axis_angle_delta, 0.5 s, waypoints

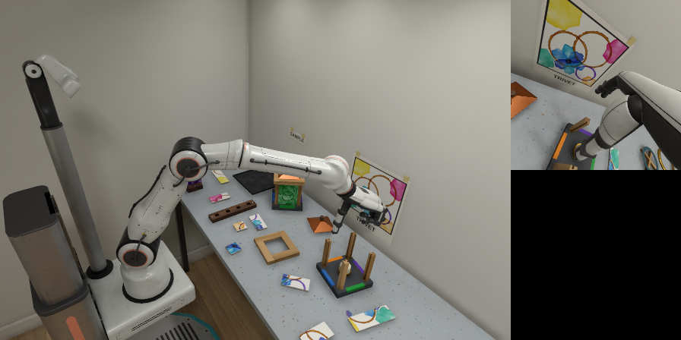R 707 -348 190, 5 -2 -100, 94 -35 5, 136, tips 21 -15 175, 33 148 177, 9 149 178, -14 57 94, -30 55 85. Base. Camera -94 -799 903, 53 68 -51, 80 -60 2

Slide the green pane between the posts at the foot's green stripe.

position: -1.5 6.5 0.0; rotation: -0.04 0.04 1.00 7.0; gripper: 10.8; thumb: 0.0 2.1 0.1; index: 0.0 -1.7 0.0; middle: 0.0 -1.7 0.0; ring: 0.0 0.0 0.0; little: 0.0 0.0 0.0
